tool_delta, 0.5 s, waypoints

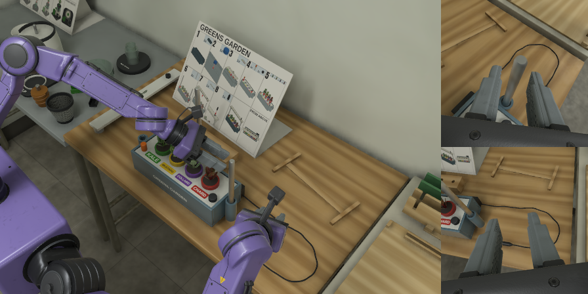R 105 825 565, 31 62 72, 92 0 -40, 32. L -1 892 787, 82 55 -17, -20 0 -98, 32. Base. Camera 1133, 0 73 68, 100 0 0

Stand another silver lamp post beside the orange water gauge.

R500500500500500500500 L492383417510497492503 B500500500
